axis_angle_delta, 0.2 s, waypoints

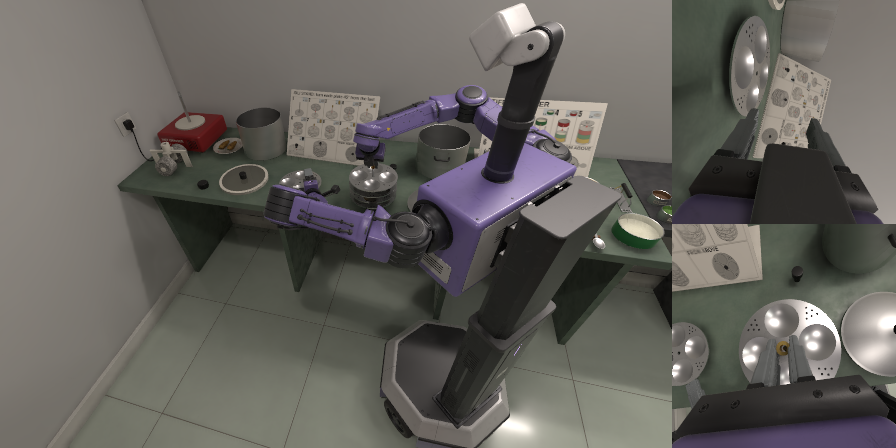R 536 -25 174, 36 -39 -85, -74 -68 0, 17. L 684 171 99, 91 -38 -16, 14 -6 99, 70. Base. Camera -289 617 871, 63 -36 -69, -54 -84 -6

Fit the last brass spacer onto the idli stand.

right position: 0.0 0.0 -3.8; rotation: 0.98 0.22 0.00 0.5; gripper: 0.0
left position: 0.8 -0.3 -5.0
base: 0.0 0.0 0.0
